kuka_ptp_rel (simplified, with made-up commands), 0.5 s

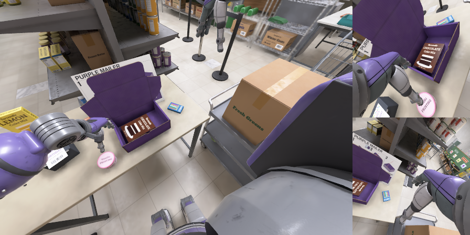R joints 3 125 21 118 99 -53 45, 428 -283 1257, 0 0 -100, 100 0 0, 96, tips 15 -12 123, 21 106 124, 4 106 125, -13 107 122. L joints 63 54 -72 122 38 -71 47, 414 154 957, -6 12 -99, -94 34 9, 96, tips 15 10 123, 21 -104 125, 4 -105 125, -13 -105 121. Torso joints 523. Base. Camera 90 -29 1410, 54 -23 -81, -39 -92 0

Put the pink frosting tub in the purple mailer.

L: PTP_REL {A1 -10.60, A2 5.63, A3 0.73, A4 3.59, A5 -14.99, A6 -0.93, A7 23.85}
